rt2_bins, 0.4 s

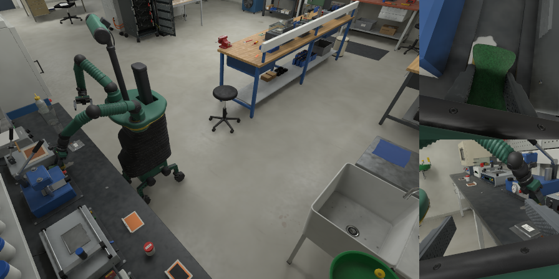R 316 -246 193, 35 93 -9, 93 -33 13, 110. L 707 81 22, 57 1 -82, 2 -100 0, 44. Base. Camera 635 1687 1328, -49 -54 -68, -73 68 -1

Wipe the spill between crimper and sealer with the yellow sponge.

0 128 128 128 128 128 128 0 162 130 128 128 128 128 157 128 128 128
